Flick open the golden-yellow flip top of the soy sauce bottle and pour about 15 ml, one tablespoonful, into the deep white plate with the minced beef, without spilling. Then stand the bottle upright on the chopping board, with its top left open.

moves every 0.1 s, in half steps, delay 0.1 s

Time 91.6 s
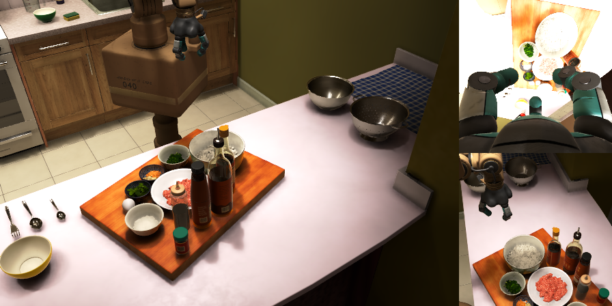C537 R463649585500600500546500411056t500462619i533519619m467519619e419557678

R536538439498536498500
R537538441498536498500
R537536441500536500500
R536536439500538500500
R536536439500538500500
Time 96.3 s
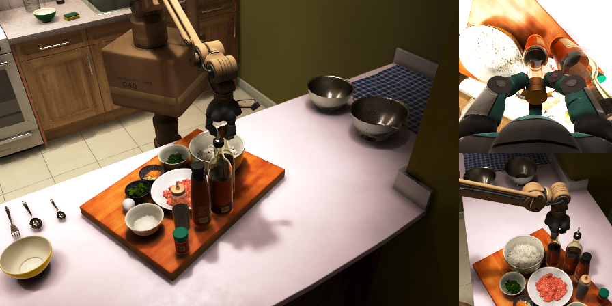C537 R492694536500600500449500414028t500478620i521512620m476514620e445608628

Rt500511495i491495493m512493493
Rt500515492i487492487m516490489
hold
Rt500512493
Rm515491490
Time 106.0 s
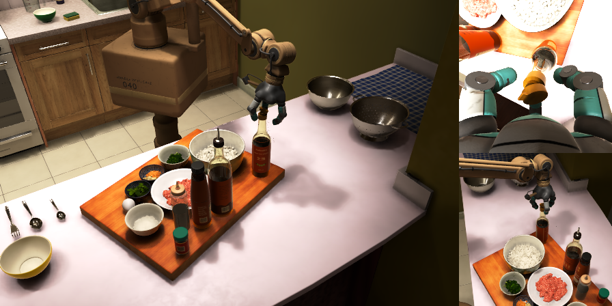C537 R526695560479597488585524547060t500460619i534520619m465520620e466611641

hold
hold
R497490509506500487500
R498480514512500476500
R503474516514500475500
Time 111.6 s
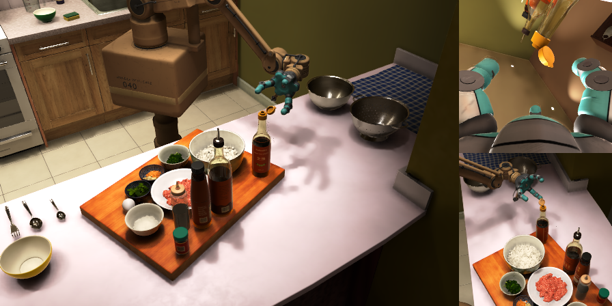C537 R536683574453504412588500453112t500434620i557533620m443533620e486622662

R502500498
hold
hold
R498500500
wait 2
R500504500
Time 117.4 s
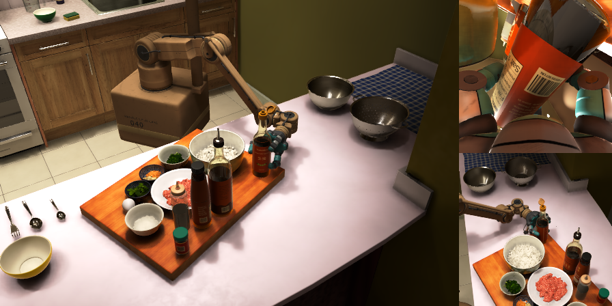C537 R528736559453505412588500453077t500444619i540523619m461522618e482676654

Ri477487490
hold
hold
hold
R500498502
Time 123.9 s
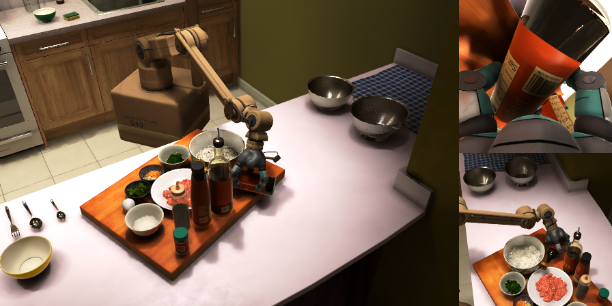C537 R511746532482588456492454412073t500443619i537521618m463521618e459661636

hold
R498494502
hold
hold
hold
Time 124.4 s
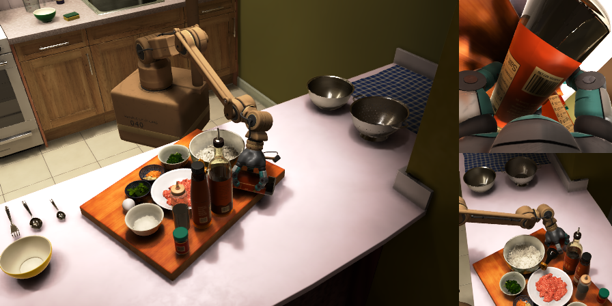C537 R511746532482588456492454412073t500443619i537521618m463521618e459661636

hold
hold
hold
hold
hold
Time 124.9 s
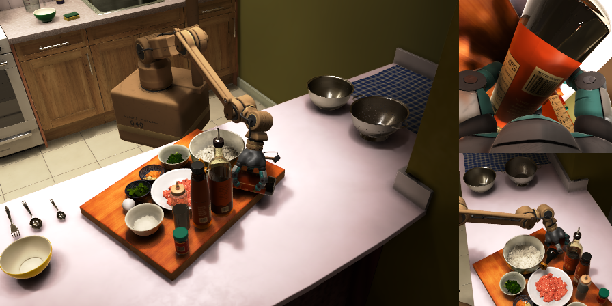C537 R511746532482588456492454412073t500443619i537521618m463521618e459661636

hold
hold
hold
hold
hold
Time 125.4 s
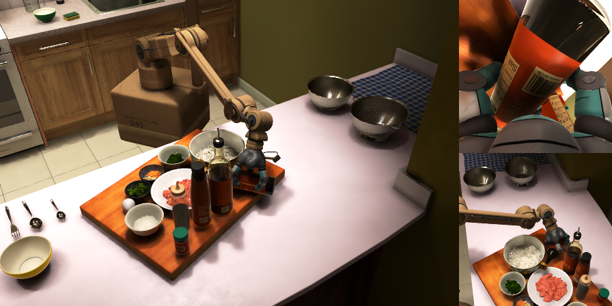C537 R511746532482588456492454412073t500443619i537521618m463521618e459661636

hold
hold
hold
hold
hold
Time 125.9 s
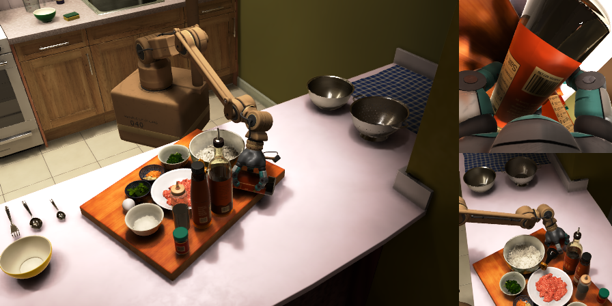C537 R511746532482588456492454412073t500443619i537521618m463521618e459661636

hold
hold
hold
hold
hold
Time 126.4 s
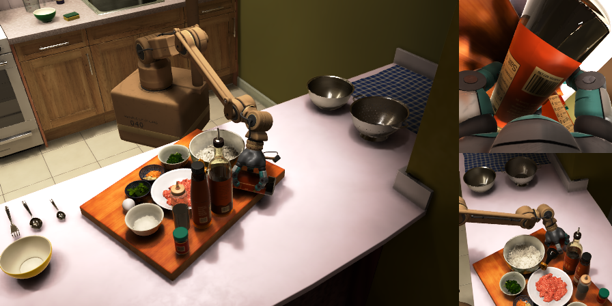C537 R511746532482588456492454412073t500443619i537521618m463521618e459661636

hold
hold
hold
hold
hold
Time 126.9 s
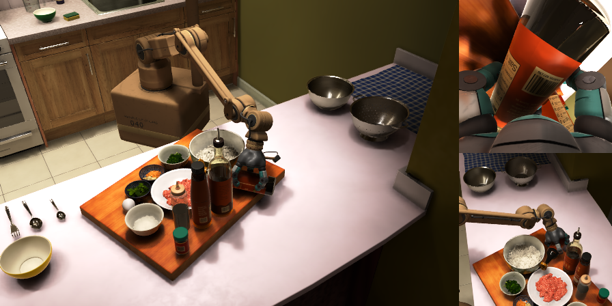C537 R511746532482588456492454412073t500443619i537521618m463521618e459661636

hold
hold
hold
hold
hold
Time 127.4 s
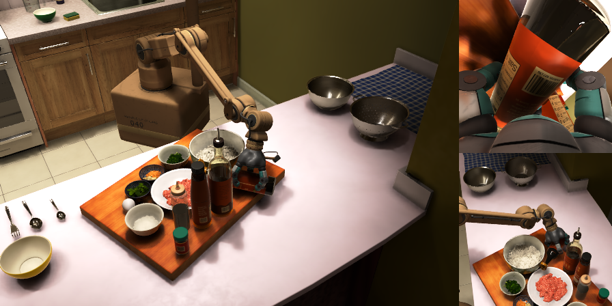C537 R511746532482588456492454412073t500443619i537521618m463521618e459661636

hold
hold
hold
hold
hold
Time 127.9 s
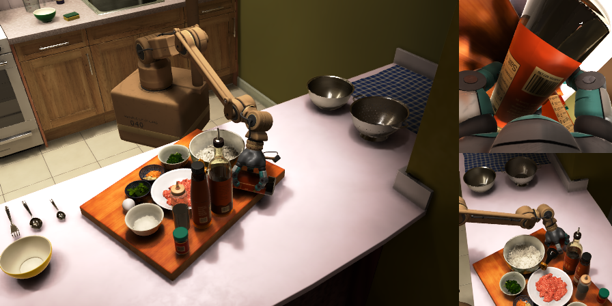C537 R511746532482588456492454412073t500443619i537521618m463521618e459661636

hold
hold
hold
hold
hold
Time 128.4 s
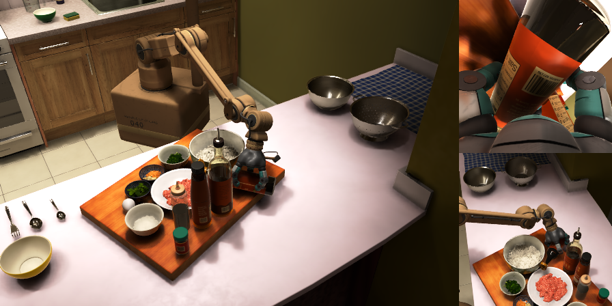C537 R511746532482588456492454412073t500443619i537521618m463521618e459661636

hold
hold
hold
hold
hold
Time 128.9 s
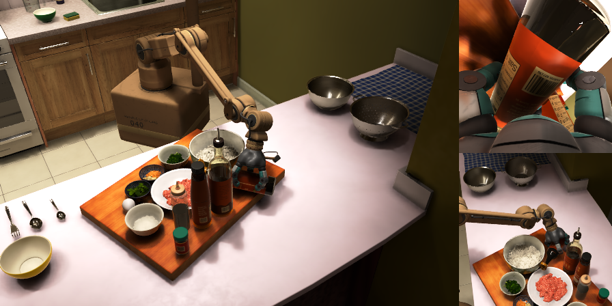C537 R511746532482588456492454412073t500443619i537521618m463521618e459661636

hold
hold
hold
hold
hold
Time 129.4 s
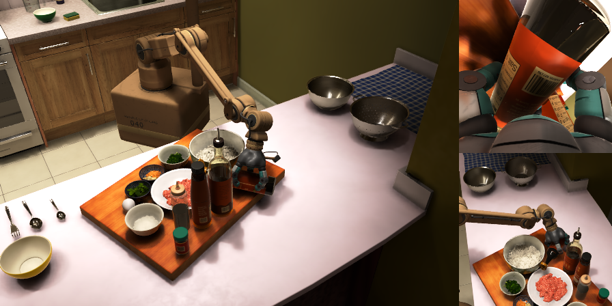C537 R511746532482588456492454412073t500443619i537521618m463521618e459661636

hold
hold
hold
hold
hold
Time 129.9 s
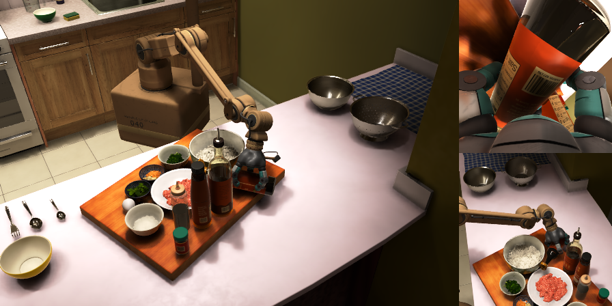C537 R511746532482588456492454412073t500443619i537521618m463521618e459661636

hold
hold
hold
hold
hold
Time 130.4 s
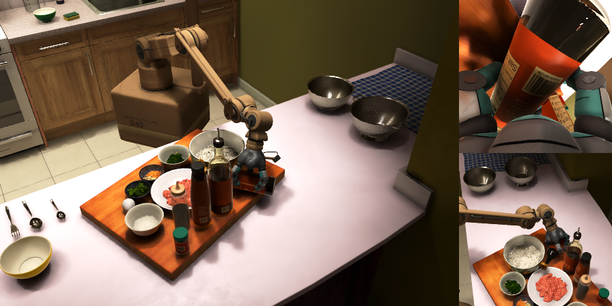C537 R511746532482588456492454412073t500443619i537521618m463521618e459661636

hold
hold
hold
hold
hold
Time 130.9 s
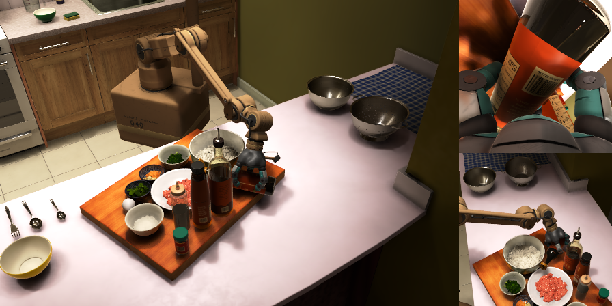C537 R511746532482588456492454412073t500443619i537521618m463521618e459661636

R501494504500500498500
R503496504
R501496504500500498500
R500496502500500498500
R498496502499500496500
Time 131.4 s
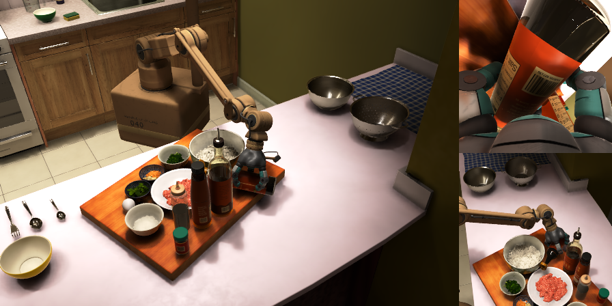C537 R511747532483588455491453412073t500443619i537521618m463521618e459661636

hold
R498494502502500498500
hold
hold
hold
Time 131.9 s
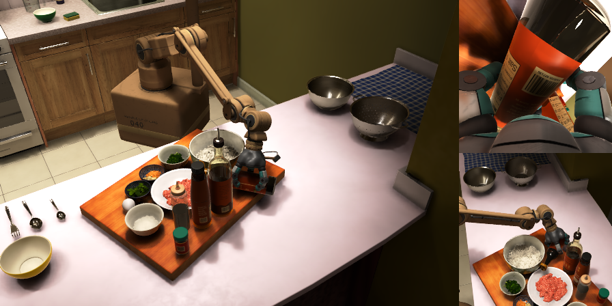C537 R511747532485588455490453412073t500443619i537521618m463521618e459660636

hold
hold
R498496502500500498500
hold
hold
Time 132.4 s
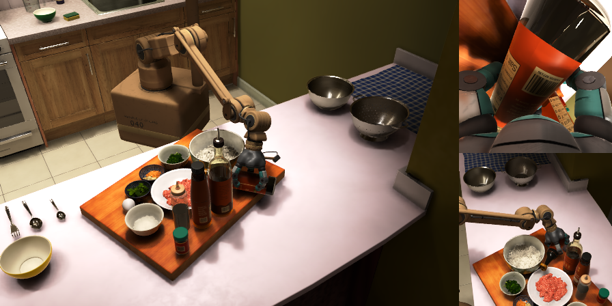C537 R511747532485588455490453412073t500443619i537521618m463521618e459660636

hold
hold
hold
hold
R501494504500500498500
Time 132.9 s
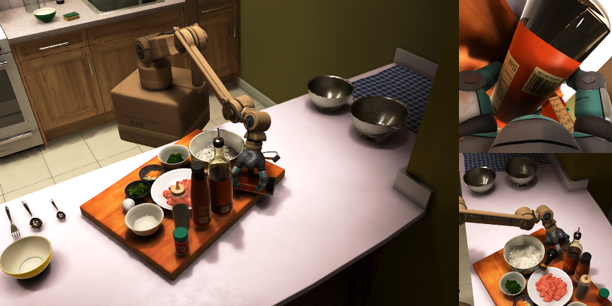C537 R511747532485588455490453412073t500443619i537521618m463521618e459660636

hold
hold
hold
hold
R498494502502500498500
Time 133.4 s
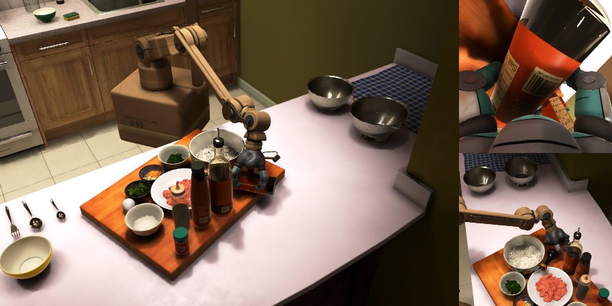C537 R511747532486588454490453412073t500443619i537521618m463521618e459660636

hold
hold
hold
hold
hold
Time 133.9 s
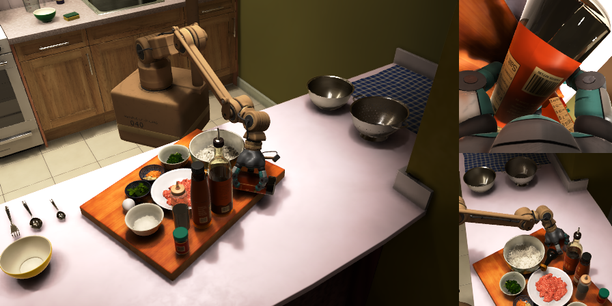C537 R511747532487588455489453412073t500443619i537521618m463521618e458659636

hold
hold
hold
hold
hold
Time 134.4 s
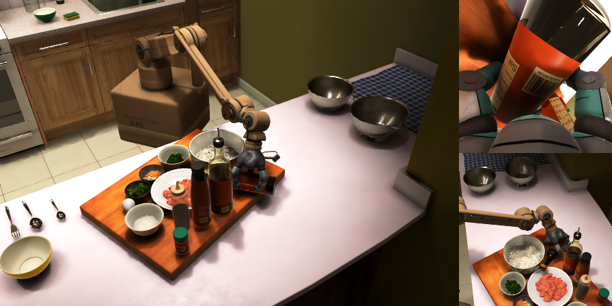C537 R511747532487588455489453412073t500443619i537521618m463521618e458659636

hold
hold
hold
hold
hold
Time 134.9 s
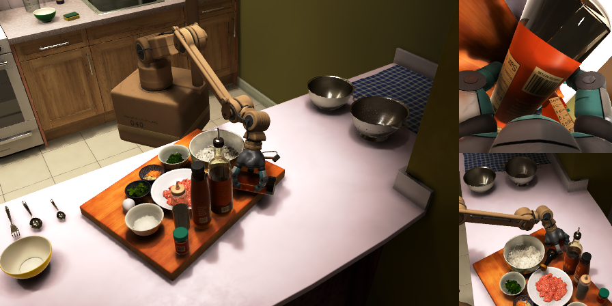C537 R511747532487588455489453412073t500443619i537521618m463521618e458659636

hold
hold
hold
hold
hold
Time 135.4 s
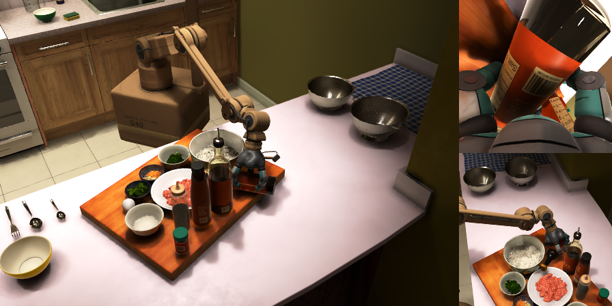C537 R511747532487588455489453412073t500443619i537521618m463521618e458659636

hold
hold
hold
hold
hold
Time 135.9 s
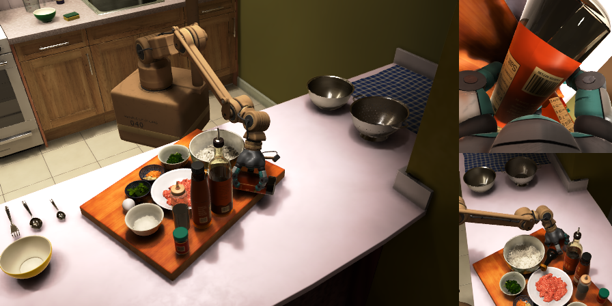C537 R511747532487588455489453412073t500443619i537521618m463521618e458659636

hold
hold
R498492502500500498500
hold
hold
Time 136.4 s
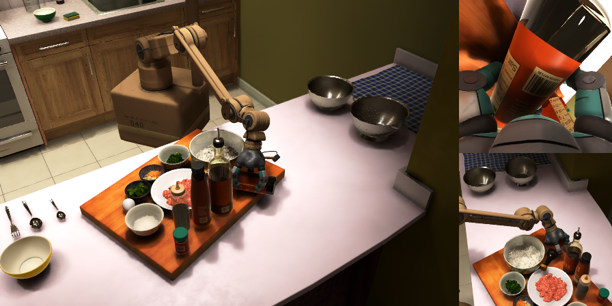C537 R511747532487588454489453412073t500443619i537521618m463521618e458659636

hold
R500494502
hold
hold
hold
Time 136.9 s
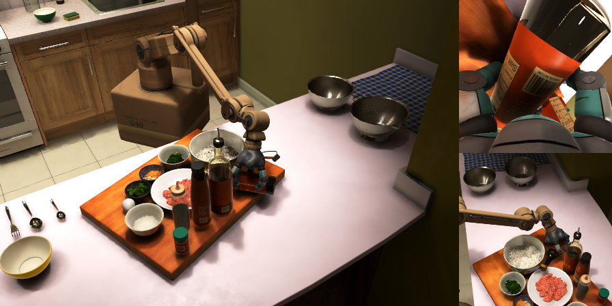C537 R511747532487588454489453412073t500443619i537521618m463521618e458659636

hold
hold
hold
R498492502
hold
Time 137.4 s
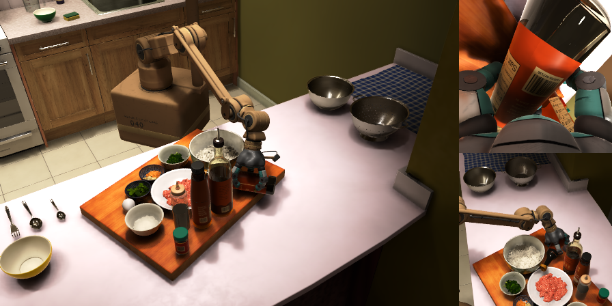C537 R511747532487588454489453412073t500443619i537521618m463521618e458659636

hold
R501492504500500498500
hold
hold
hold
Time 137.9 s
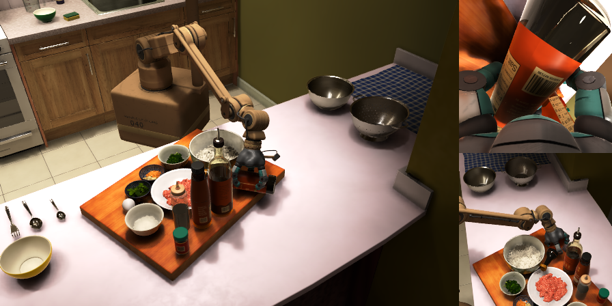C537 R511747533488588454489453413073t500443619i537521618m463521618e458658636

hold
hold
R498494502
hold
hold
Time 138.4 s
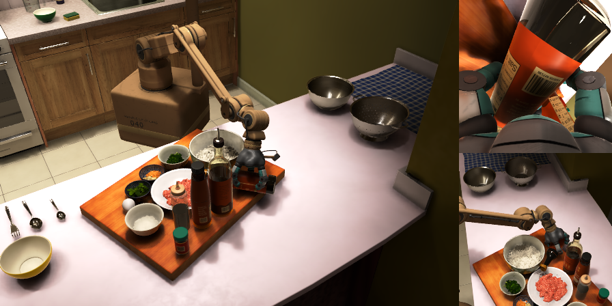C537 R511747532488588454489453413073t500443619i537521618m463521618e458658636

hold
hold
hold
hold
hold
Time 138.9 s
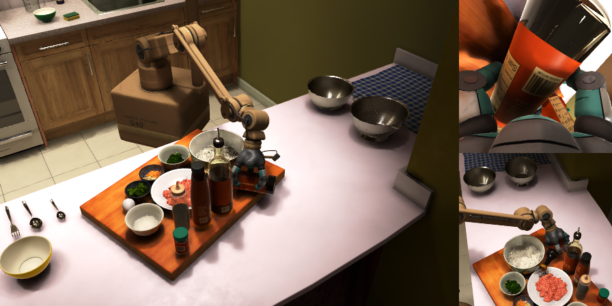C537 R511747532488588454489453413073t500443619i537521618m463521618e458658636

hold
hold
hold
hold
hold
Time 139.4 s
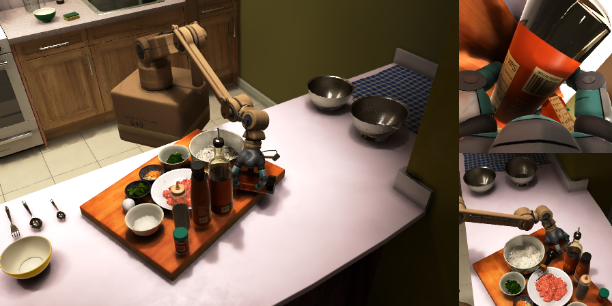C537 R511747532488588454489453413073t500443619i537521618m463521618e458658636

hold
hold
hold
hold
hold
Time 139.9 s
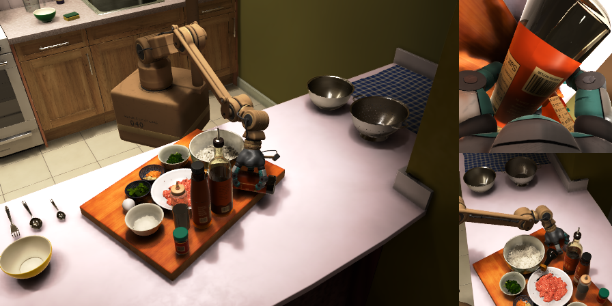C537 R511747532488588454489453413073t500443619i537521618m463521618e458658636

hold
hold
hold
hold
hold
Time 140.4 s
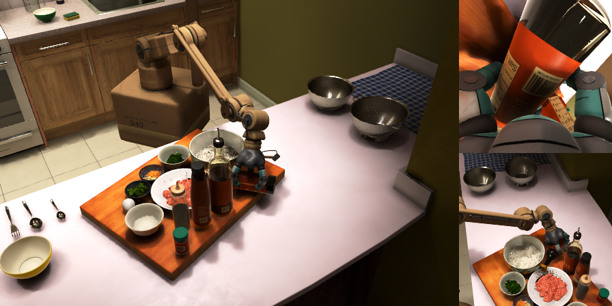C537 R511747532488588454489453413073t500443619i537521618m463521618e458658636

hold
hold
hold
hold
hold
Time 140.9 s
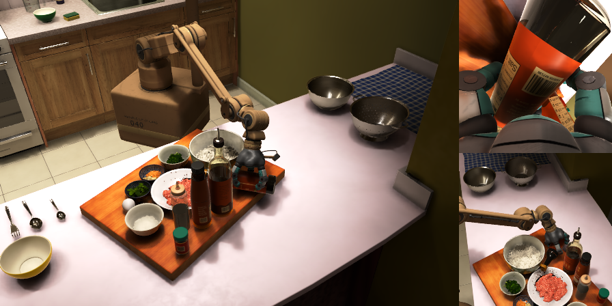C537 R511747532488588454489453413073t500443619i537521618m463521618e458658636

hold
hold
hold
hold
hold
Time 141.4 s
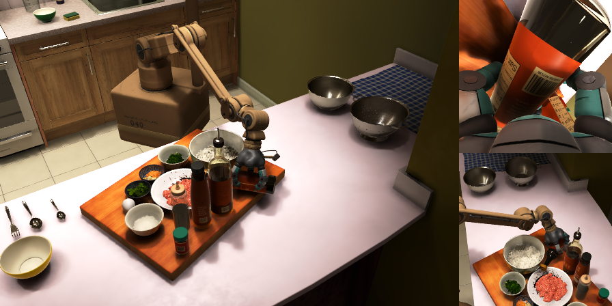C537 R511747532488588454489453413073t500443619i537521618m463521618e458658636

hold
hold
hold
hold
hold
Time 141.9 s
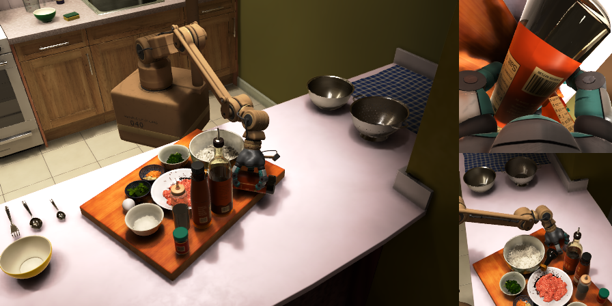C537 R511747532488588454489453413073t500443619i537521618m463521618e458658636

hold
hold
hold
hold
hold
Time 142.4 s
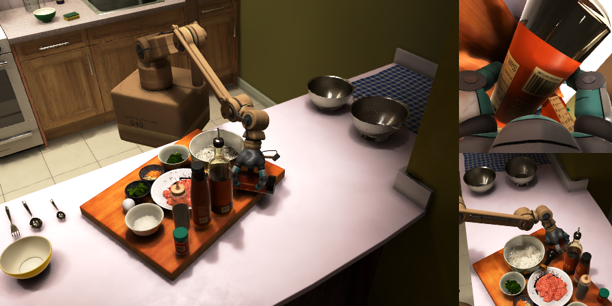C537 R511747532488588454489453413073t500443619i537521618m463521618e458658636

hold
hold
hold
hold
hold
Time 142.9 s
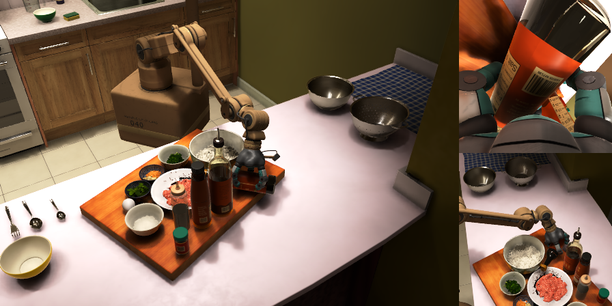C537 R511747532488588454489453413073t500443619i537521618m463521618e458658636

hold
R498496502502500502500
hold
R500496502
hold
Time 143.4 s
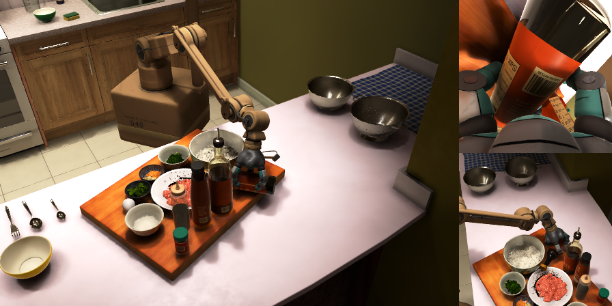C537 R511747532487588455489453412073t500443619i537521618m463521618e458659636

hold
R498496502500500502500
hold
hold
hold
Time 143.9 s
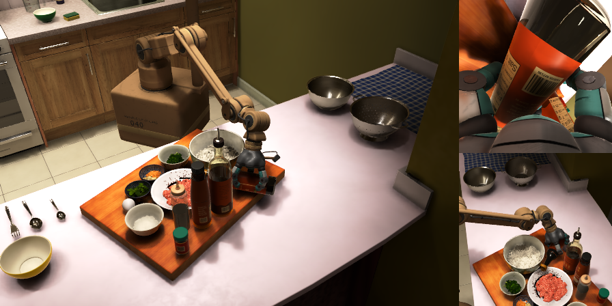C537 R511747532487588454489453412073t500443619i537521618m463521618e458659636

hold
hold
hold
hold
hold
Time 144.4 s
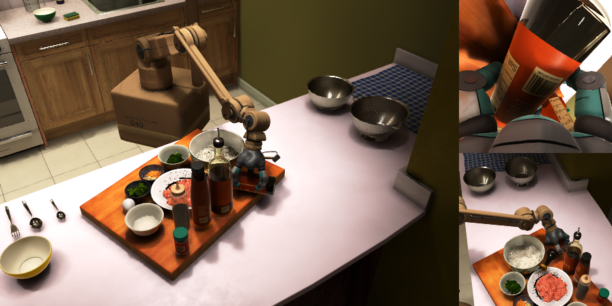C537 R511747532487588454489453412073t500443619i537521618m463521618e458659636

hold
hold
hold
hold
hold
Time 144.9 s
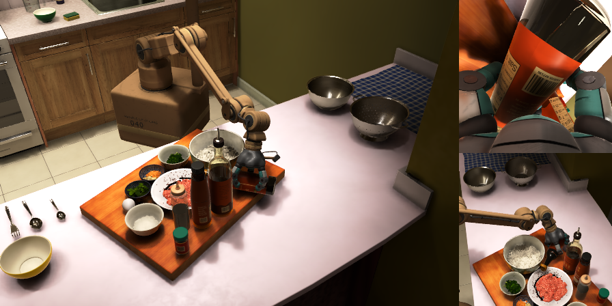C537 R511747532487588454489453412073t500443619i537521618m463521618e458659636

hold
hold
hold
hold
hold
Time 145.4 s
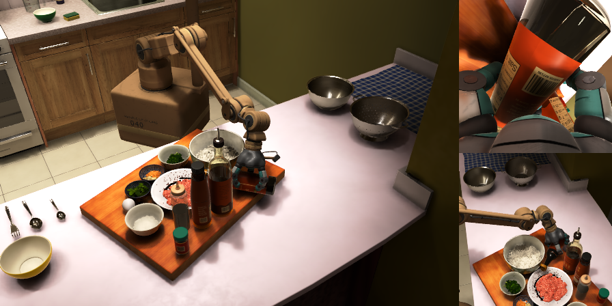C537 R511747532487588454489453412073t500443619i537521618m463521618e458659636

hold
hold
hold
hold
hold
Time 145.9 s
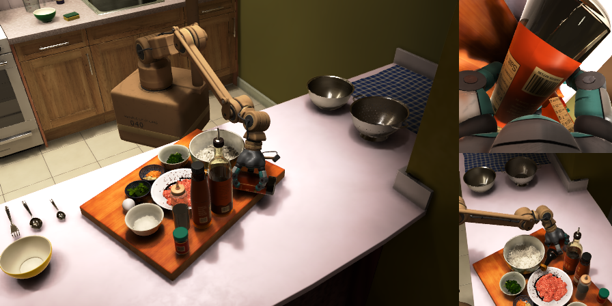C537 R511747532487588454489453412073t500443619i537521618m463521618e458659636

hold
hold
hold
hold
hold
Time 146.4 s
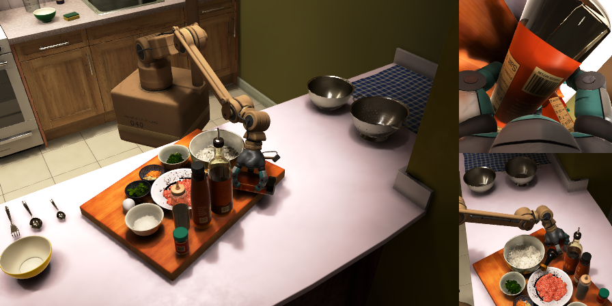C537 R511747532487588454489453412073t500443619i537521618m463521618e458659636

hold
hold
hold
hold
hold
